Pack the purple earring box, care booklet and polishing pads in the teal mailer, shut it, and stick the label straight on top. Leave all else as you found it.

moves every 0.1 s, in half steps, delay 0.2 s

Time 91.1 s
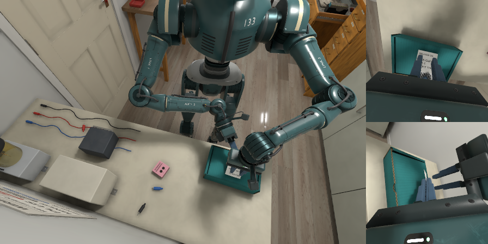C559 R556660305539542418484415449000e460631358 L551663293498600494405500531024e618606333

R504530505500498500500 L501528504
R505532509 L501532504
R503532511 L501534504
R504528513 L501532504
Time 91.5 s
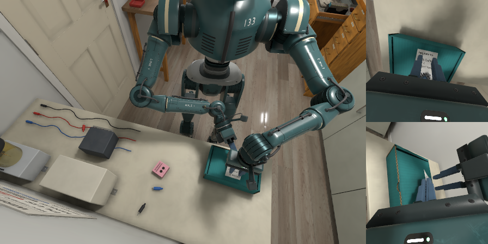C559 R557665306540542418485415449000e461633359 L552667293498600493405500531024e618608333

R503522510 L503528503
R502516506 L501522502
L500516500
R501502502500500500510 L500514500
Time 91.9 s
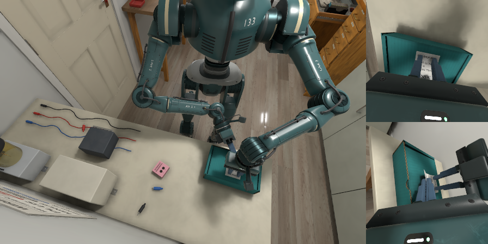C559 R558670308540542418485415449000e462637362 L552674294498600494405500531024e618611334

R501500502500500500508
R500500500
hold
L500512500
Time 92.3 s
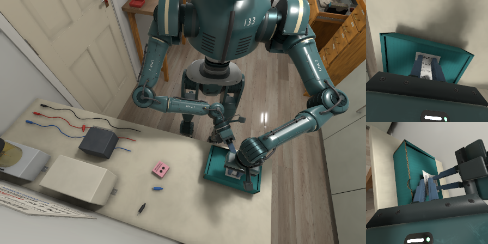C559 R558671308540541418485415450007e462637362 L552674294498600493405500531023e618612334

hold
hold
hold
hold
